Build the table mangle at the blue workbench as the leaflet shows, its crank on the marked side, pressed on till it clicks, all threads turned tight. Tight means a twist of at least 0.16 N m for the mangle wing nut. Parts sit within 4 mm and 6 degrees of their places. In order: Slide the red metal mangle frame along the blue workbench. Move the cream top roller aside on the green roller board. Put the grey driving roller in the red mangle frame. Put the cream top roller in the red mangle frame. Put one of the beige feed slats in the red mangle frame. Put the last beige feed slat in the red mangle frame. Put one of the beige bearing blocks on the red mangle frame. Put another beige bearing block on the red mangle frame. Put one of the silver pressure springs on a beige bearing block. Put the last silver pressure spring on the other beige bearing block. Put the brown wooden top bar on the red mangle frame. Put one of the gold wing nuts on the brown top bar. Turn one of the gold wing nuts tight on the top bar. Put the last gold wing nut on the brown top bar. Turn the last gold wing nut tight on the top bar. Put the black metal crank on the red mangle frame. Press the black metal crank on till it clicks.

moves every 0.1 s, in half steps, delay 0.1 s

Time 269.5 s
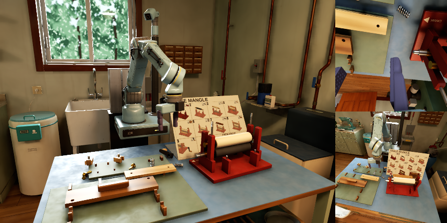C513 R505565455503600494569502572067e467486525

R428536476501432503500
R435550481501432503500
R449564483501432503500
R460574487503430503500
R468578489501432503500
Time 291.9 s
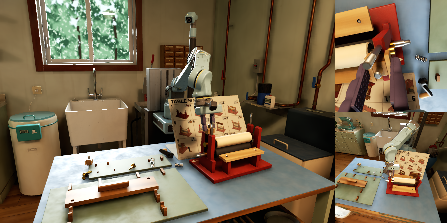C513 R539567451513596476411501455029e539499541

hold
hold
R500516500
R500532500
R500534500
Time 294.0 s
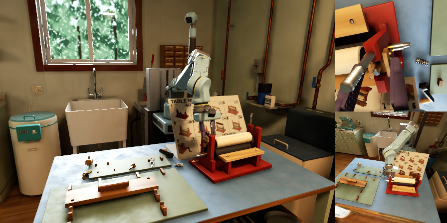C513 R538573451513596477411501455038e540500540

R470460515503484505500
R455476515501464511500
R445494513503444516500
R441500512505436516500
R439500513506436515500
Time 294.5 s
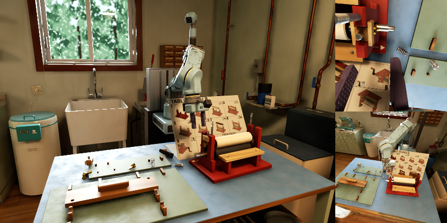C513 R527566454511598482431495428049e533495542

R441500514504438512500
R439502513504436512500
R441502514507436511500
R441500514507434511500
R441500512508434509500
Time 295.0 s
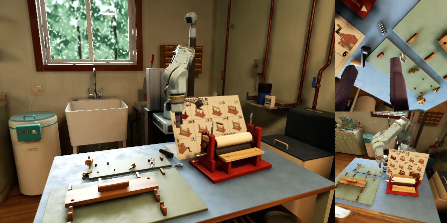C513 R510566458507599492484494401049e520494540

R441500514508434507500
R439502513509434505500
R439502513509434505500
R441500512509436503500
R441500514510436501500
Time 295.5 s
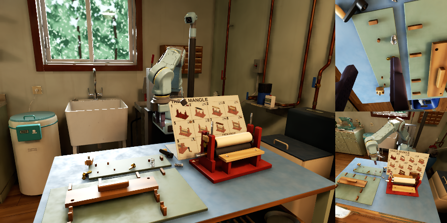C513 R494566461502600503545502411049e509496538

R439500513511434499500
R439500513511434499500
R441500512511434497500
R441500514511434497500
R441502514512436496500
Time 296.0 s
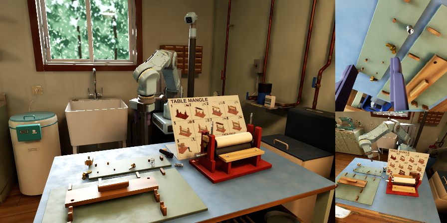C513 R477566465498599513588508454049e498500536

R441500514513436494500
R441500512513438492500
R443500513513440492500
R454500510511452493500
R468500506508466494500
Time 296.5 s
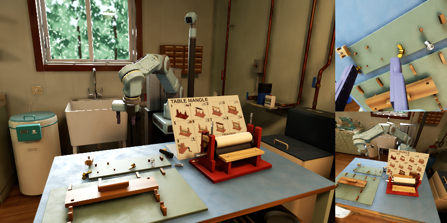C513 R461566468493597523599505510049e488506534

R484500503505482497500
hold
hold
hold
B500498500
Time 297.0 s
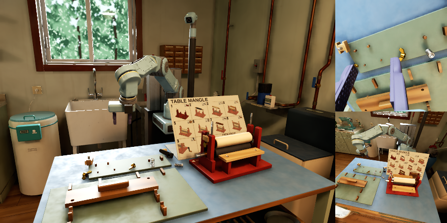C513 R458566469492596525598503522049e486509534

B500489500
B500475500
B500461500
B500452500
B500452500
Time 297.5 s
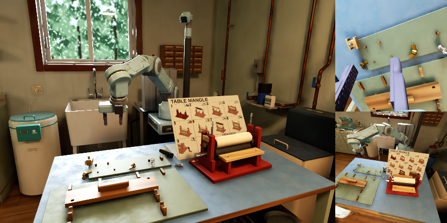C513 R447566464492596525598503522049e477508530

B500458500
B500470500
B500487500
hold
hold
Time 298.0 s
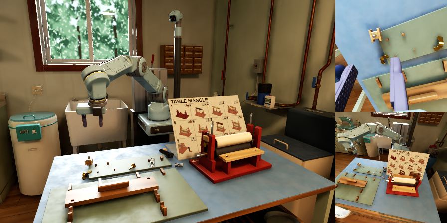C513 R431566459492596525598502522049e459509523

hold
hold
hold
R493522502
R482548504
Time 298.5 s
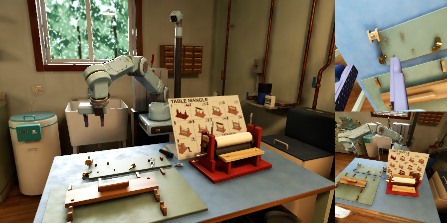C513 R432566459492597525598503522049e460509524

R473572506
R466584506498500499500
R468584506
R472576508
R477560505
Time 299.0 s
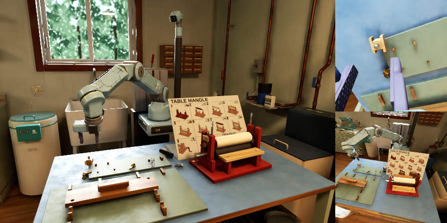C513 R424587460492597525598502522049e455515522

R482542503
R493522502
R498508499
hold
hold
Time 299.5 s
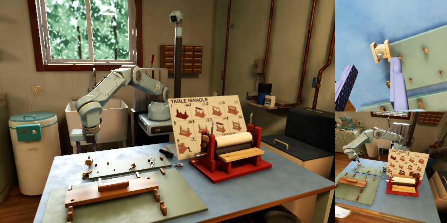C513 R421594461492597524598502522049e452519521

R499516497503500499492
R497532495503502499500
R497538495503502499500
R498530499501502498500
R499528504
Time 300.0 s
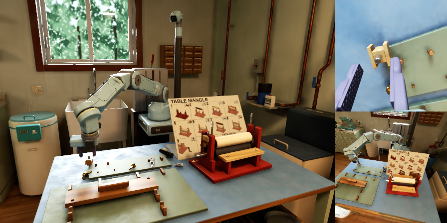C513 R421601460493596526598501521041e451525519

R498526506
R496520505
R494516504
R497510503
hold
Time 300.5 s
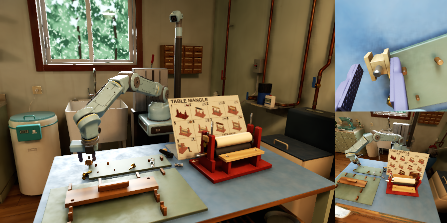C513 R420606461494596526598501520041e450527519

hold
R501500498500500500460
hold
R500500500
hold
hold
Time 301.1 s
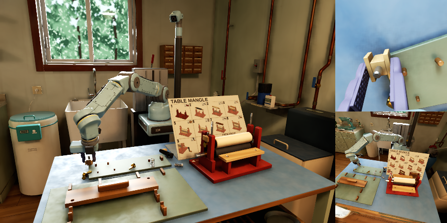C513 R420607461494596526598501520029e450527519

hold
hold
hold
R500480500
R500458500499498502500
R500446500497498503500
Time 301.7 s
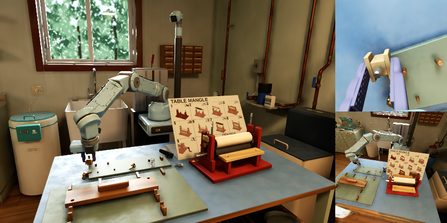C513 R420605461494596526598501520029e450527519

R500442500
R498430499499498502500
R498418499
R500410500
R500410500
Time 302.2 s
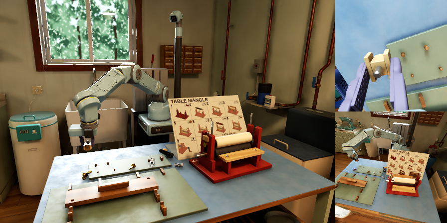C513 R420587461491597524597503522029e452516522

R500428500
R500450500
R500476500
hold
hold
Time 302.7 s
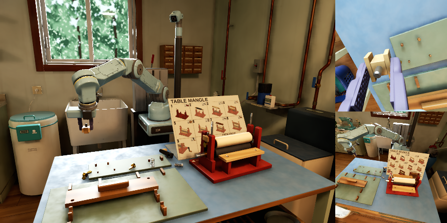C513 R420570461492597524598503522029e453511524

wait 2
B500501500
B500507500
B500517500
B500530500
B500541500
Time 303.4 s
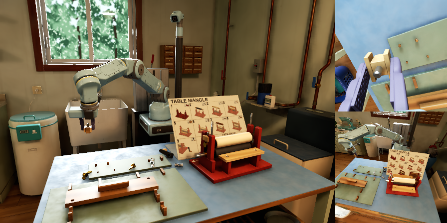C513 R423571462492597525598503522029e456512525

B500549500
B500557500
B500560499
B500562499
B500561500
